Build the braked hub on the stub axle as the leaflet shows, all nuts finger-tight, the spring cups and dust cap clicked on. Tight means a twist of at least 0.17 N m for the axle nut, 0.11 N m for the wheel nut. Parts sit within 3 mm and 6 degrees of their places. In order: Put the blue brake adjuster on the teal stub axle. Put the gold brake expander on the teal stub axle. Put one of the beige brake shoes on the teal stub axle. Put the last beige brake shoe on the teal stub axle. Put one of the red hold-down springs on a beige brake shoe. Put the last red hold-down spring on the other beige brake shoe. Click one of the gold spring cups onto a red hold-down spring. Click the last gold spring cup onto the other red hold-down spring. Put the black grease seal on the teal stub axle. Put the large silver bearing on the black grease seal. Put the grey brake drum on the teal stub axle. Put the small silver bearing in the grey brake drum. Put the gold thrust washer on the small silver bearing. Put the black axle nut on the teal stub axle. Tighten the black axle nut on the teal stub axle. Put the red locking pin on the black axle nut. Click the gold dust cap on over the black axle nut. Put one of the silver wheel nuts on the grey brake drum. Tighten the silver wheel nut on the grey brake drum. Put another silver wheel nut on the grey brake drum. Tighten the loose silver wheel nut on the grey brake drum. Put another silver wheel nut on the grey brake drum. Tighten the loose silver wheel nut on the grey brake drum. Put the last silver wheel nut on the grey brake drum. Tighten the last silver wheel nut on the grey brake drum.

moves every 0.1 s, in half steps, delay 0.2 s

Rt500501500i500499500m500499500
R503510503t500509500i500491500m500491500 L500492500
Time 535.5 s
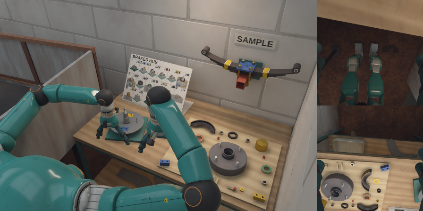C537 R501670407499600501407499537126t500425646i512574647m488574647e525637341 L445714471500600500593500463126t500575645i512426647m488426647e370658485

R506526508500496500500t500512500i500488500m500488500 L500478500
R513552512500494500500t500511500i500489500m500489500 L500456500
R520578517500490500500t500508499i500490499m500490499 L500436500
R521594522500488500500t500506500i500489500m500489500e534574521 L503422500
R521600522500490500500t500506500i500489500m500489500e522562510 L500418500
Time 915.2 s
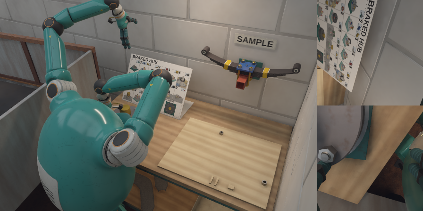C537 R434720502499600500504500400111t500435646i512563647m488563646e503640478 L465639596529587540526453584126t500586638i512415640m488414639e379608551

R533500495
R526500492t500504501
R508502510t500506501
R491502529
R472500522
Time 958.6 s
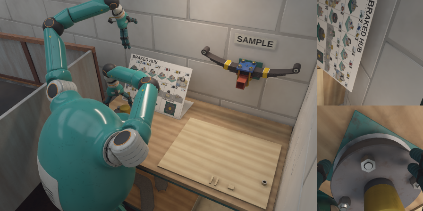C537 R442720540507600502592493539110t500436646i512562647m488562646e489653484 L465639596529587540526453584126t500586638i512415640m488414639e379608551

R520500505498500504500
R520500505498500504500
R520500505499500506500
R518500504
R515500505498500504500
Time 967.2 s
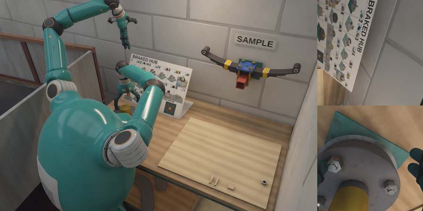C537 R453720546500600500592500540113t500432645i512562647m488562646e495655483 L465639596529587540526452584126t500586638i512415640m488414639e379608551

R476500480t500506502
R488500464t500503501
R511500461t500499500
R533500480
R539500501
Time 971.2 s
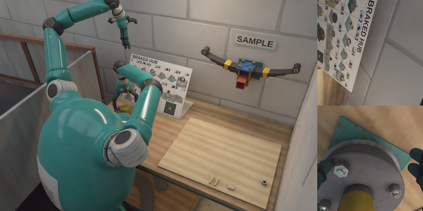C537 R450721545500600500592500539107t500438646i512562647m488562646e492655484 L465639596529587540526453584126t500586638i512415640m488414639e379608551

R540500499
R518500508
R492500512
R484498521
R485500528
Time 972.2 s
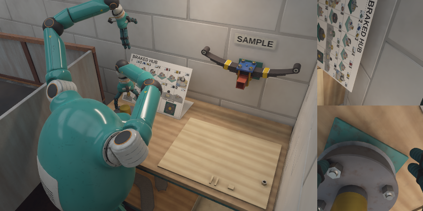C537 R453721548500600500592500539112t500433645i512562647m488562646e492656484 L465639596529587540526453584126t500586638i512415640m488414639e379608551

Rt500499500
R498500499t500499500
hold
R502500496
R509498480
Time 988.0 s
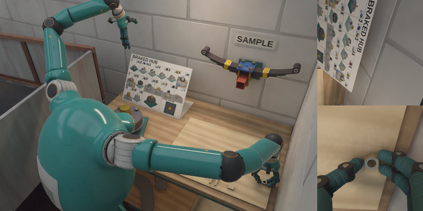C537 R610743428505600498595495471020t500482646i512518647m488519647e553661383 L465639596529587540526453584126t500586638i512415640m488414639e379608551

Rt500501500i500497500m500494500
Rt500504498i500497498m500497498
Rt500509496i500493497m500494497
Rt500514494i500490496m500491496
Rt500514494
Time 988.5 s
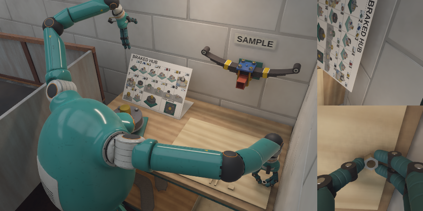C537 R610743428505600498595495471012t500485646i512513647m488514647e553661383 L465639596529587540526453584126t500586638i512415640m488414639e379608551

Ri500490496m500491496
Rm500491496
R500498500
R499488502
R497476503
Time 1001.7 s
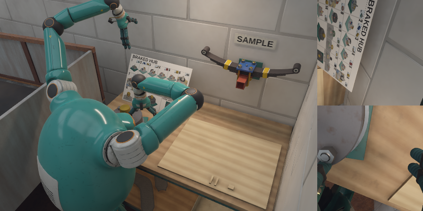C537 R476720510500600500600500509110t500436646i512563647m488563647e532654462 L465639596529587540526453584126t500586638i512415640m488414639e379608551

R507498528t500504500
R490498508t500506501
R472500489t500506501
R476500471
R498500462t500500501
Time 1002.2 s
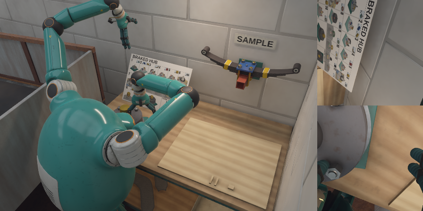C537 R474720516500600500600500508111t500434645i512563647m488563647e529654465 L465639596529587540526453584126t500586638i512415640m488414639e379608551

R525500470t500499500
R537500486
R521500503
R498500514
R490500526
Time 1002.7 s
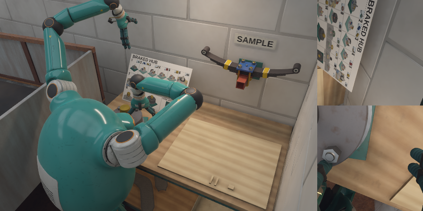C537 R476720509500600500600500508109t500436646i512563647m488563647e533654461 L465639596529587540526453584126t500586638i512415640m488414639e379608551

R495500535
R503500532
R506498525
R491500509t500505502
R473500492t500506502
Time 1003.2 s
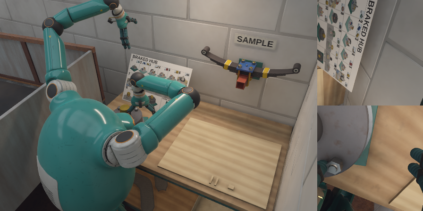C537 R475720515500600499600500509114t500432644i512563647m488563647e530654464 L465639596529587540526453584126t500586638i512415640m488414639e379608551

R478500472
R498500462t500501500e516490483
R523500469t500499499
R537500486
R521500503
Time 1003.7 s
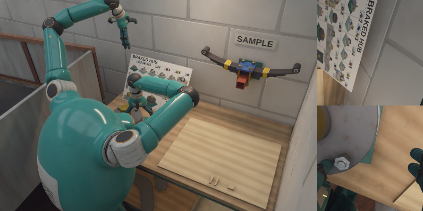C537 R472720511500600500600500508108t500438646i512563647m488563647e530653464 L465639596529587540526453584126t500586638i512415640m488414639e379608551

R497500516t500499500
R490498526
R494498532
R503500532
R506500525t500504501
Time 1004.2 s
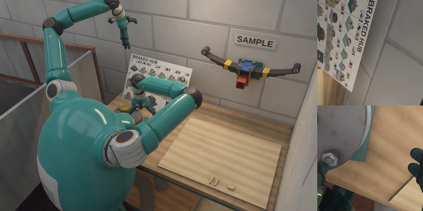C537 R475720512500600499600500509112t500434645i512563647m488563647e531653463 L465639596529587540526453584126t500586638i512415640m488414639e379608551

R490500508t500505502
R472500494t500506502
R476500491t500504501
Rt500500499
R498500499
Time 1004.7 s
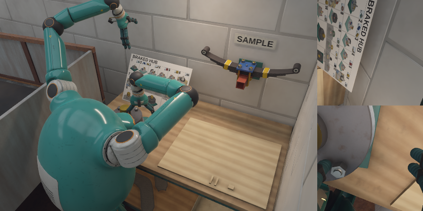C537 R472720516500600500600500508109t500436646i512563647m488563647e528653466 L465639596529587540526453584126t500586638i512415640m488414639e379608551

hold
R499500497t500499500
R502500481
R510500465
R527500471
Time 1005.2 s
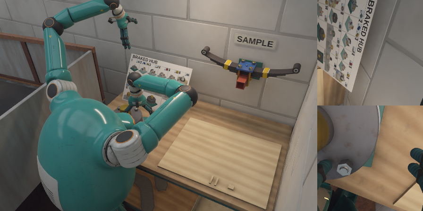C537 R471720514500600500600500508110t500436645i512563647m488563647e527653466 L465639596529587540526453584126t500586638i512415640m488414639e379608551

R537500486
R521500503
R498500514
R488500525
R494498532
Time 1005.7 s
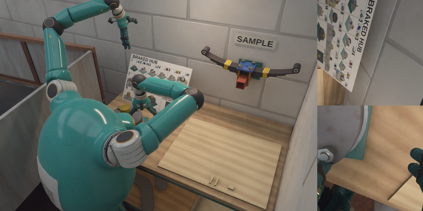C537 R476720510500600500600500508110t500435645i512563647m488563647e533653461 L465639596529587540526453584126t500586638i512415640m488414639e379608551

R503498532
R508500526t500504501
R490500508t500505501
R472500489t500506501
R478500472
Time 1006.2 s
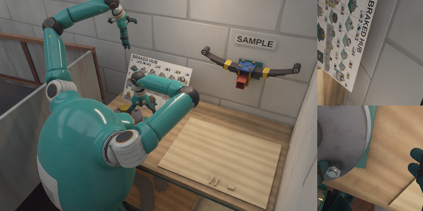C537 R475720516500600500600500508113t500433645i512563647m488563647e529654464 L465639596529587540526453584126t500586638i512415640m488414639e379608551

R498500462t500500501
R525500470t500498500
R537500486
R522500504
R498500514
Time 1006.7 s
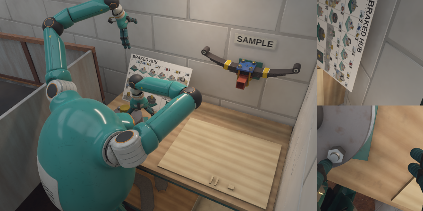C537 R475720509500600500600500508109t500436646i512563647m488563647e531653462 L465639596529587540526453584126t500586638i512415640m488414639e379608551

R488500525t500501500
R494500532
R504500530
R506498525t500504501
R490498508t500505501
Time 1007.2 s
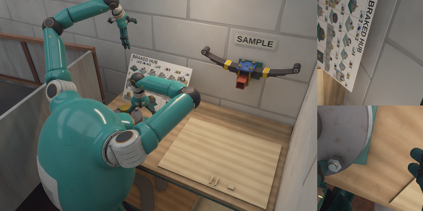C537 R475720514500600500600500509113t500433645i512563647m488563647e530654463 L465639596529587540526453584126t500586638i512415640m488414639e379608551

R471500491t500506501
R478500472
R498500462t500500501
R525500470t500499500
R537500486t500498500
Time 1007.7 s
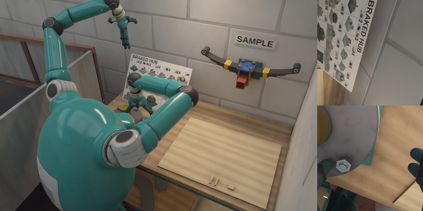C537 R471720512500600500600500508108t500438646i512563647m488563647e528653465 L465639596529587540526453584126t500586638i512415640m488414639e379608551

R522500504
R498500514
R489500524
R495500531t500501500
R504500530t500502500
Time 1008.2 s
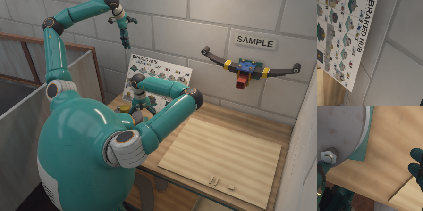C537 R475720511500600500600500508111t500435645i512563647m488563647e532654462 L465639596529587540526453584126t500586638i512415640m488414639e379608551

R506500525t500504501
R489500510t500505501
R471500491t500506501
R478500470
R499500460t500500501
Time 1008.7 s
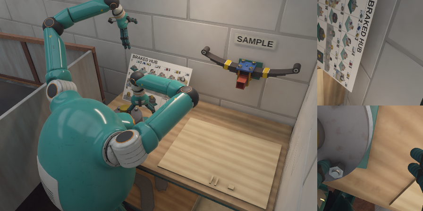C537 R473720516500600500600500508110t500436645i512563647m488563647e529654465 L465639596529587540526453584126t500586638i512415640m488414639e379608551

R525500470t500499500
R537500486
R521500503
R498500514t500499500
R488500525
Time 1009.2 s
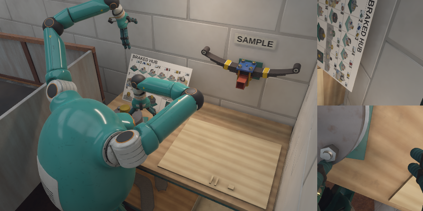C537 R477720509500600500600500508110t500436646i512563647m488563647e533653461 L465639596529587540526453584126t500586638i512415640m488414639e379608551

R495500531
R504500530t500502500
R506500525
R489500510t500505501
R471500491
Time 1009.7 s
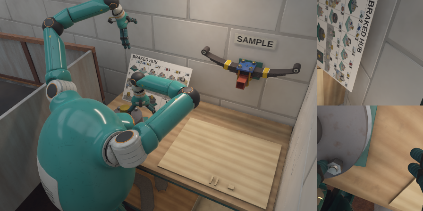C537 R475720515500600500600500508114t500432645i512563647m488563647e530654464 L465639596529587540526453584126t500586638i512415640m488414639e379608551

R477500469
R499500460t500501500
R525500470t500499500
R537500486
R521500503
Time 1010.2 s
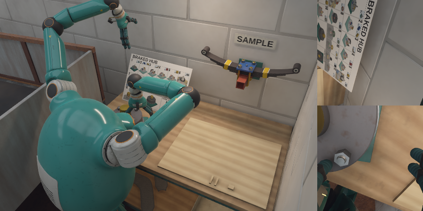C537 R472720510500600500600500508109t500437646i512563647m488563647e530654464 L465639596529587540526453584126t500586638i512415640m488414639e379608551

R498500514
R488500525
R495500531
R504500530t500502500
R506500525
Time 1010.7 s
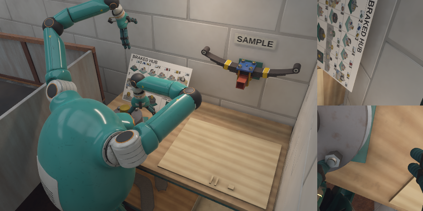C537 R475720513500600500600500508112t500434645i512563647m488563647e531654463 L465639596529587540526453584126t500586638i512415640m488414639e379608551

R490500508t500505501
R472500494e489490510
R476498491
Rt500499500
R498500499t500499500
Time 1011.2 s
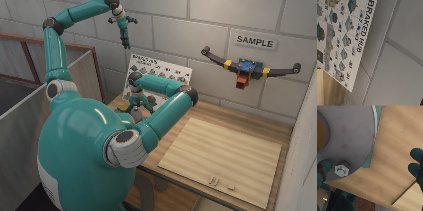C537 R472720515500600500600500508109t500437646i512563647m488563647e528653466 L465639596529587540526453584126t500586638i512415640m488414639e379608551

hold
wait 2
R504500482
R511498466
R529498470
R537500486
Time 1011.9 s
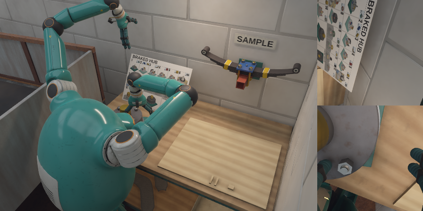C537 R471720514500600500600500508110t500436646i512563647m488563647e528653465 L465639596529587540526453584126t500586638i512415640m488414639e379608551

R521502503
R498500514
R490498526
R494498532
R503500532
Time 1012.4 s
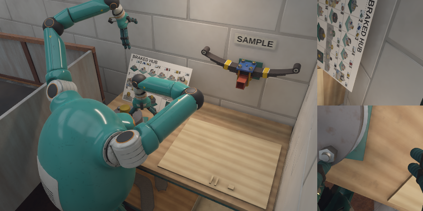C537 R476720511500600500600500508111t500435645i512563647m488563647e532653462 L465639596529587540526453584126t500586638i512415640m488414639e379608551

R507500528t500505501
R491500509t500506501
R472500489t500506501
R477500469t500504501
R498500462t500499500
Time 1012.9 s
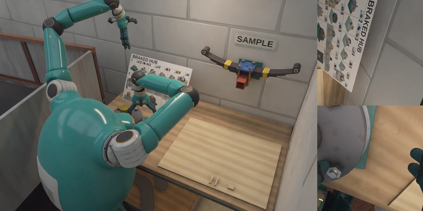C537 R475720517500600500600500508111t500435645i512563647m488563647e529653465 L465639596529587540526453584126t500586638i512415640m488414639e379608551

R525500470
R537500486
R522500504
R498500514
R490500526
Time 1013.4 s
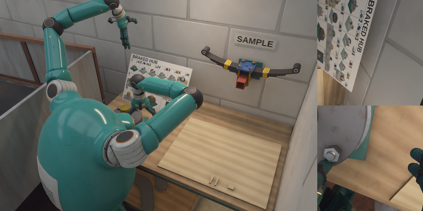C537 R476720510500600500600500508109t500436646i512563647m488563647e533653461 L465639596529587540526453584126t500586638i512415640m488414639e379608551

R493498534
R503498532
R506500525t500504501
R490500508t500505501
R472500489t500506501
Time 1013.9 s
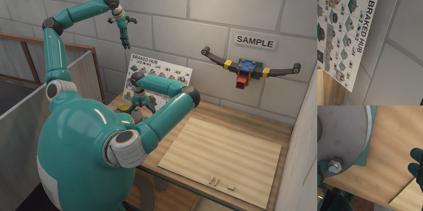C537 R475720515500600500600500509114t500432645i512563647m488563647e530653464 L465639596529587540526453584126t500586638i512415640m488414639e379608551

R478500472
R498500462t500500501
R525500470t500499500
R537500486
R522500504
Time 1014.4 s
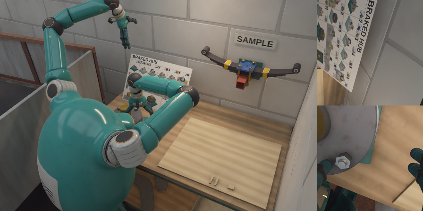C537 R472720511500600500600500508108t500438646i512563647m488563647e530653464 L465639596529587540526453584126t500586638i512415640m488414639e379608551

R498500514t500499500
R490500526
R494500532
R503500532
R505498527t500504501
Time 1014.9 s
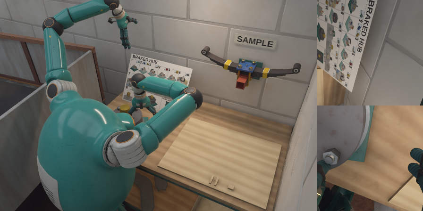C537 R475720512500600500600500509112t500434645i512563647m488563647e531653463 L465639596529587540526452584126t500586638i512415640m488414639e379608551

R490498508t500506501
R472500489
R478500472t500504501
R498500462t500500499
R525500470t500499500
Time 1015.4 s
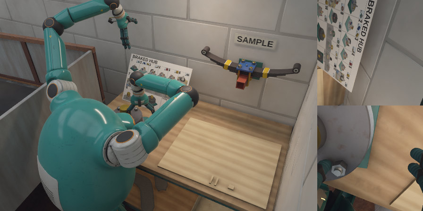C537 R473720516500600500600500508109t500437646i512563647m488563647e528653466 L465639596529587540526453584126t500586638i512415640m488414639e379608551

R537502486
R521500503t500499500
R498500514
R490500526
R494500532
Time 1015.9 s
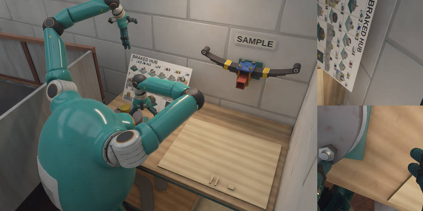C537 R477720510500600500600500508110t500436646i512563647m488563647e533653461 L465639596529587540526453584126t500586638i512415640m488414639e379608551

R504498530
R508498526t500504501
R491500509t500506502
R470500493t500506502
R474500490
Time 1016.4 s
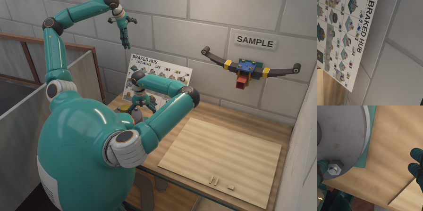C537 R476720517500600500600500508114t500432644i512563647m488563647e529654464 L465639596529587540526453584126t500586638i512415640m488414639e379608551

Rt500500499
Rt500498499
hold
R498500499t500503500i500496500m500496500
R488500497500496500500t500512500i500489500m500488500
